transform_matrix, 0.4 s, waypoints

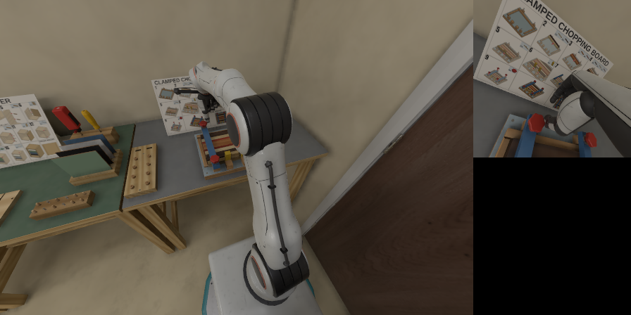R 782 36 116, 1 0 -100, 98 -20 1, 18, tips 18 42 175, 22 101 178, 9 61 105, -14 57 94, -30 55 85. Base. Head -19 47. Camera 18 130 595, 65 -22 -73, -33 -94 0
matrix: 0.204 0.979 0.010 0.782 0.979 -0.204 -0.004 0.036 -0.002 0.011 -1.000 0.116; gripper: 0.018; thumb: 0.018 0.042 0.175; index: 0.022 0.101 0.178; middle: 0.009 0.061 0.105; ring: -0.014 0.057 0.094; little: -0.030 0.055 0.085
base: 0.000 0.000 0.000
head: -0.334 0.817

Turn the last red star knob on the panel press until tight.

matrix: 0.133 0.991 0.007 0.761 0.991 -0.133 -0.006 0.066 -0.005 0.008 -1.000 0.114; gripper: 0.033; thumb: 0.021 0.027 0.177; middle: 0.009 0.062 0.106; little: -0.030 0.055 0.084
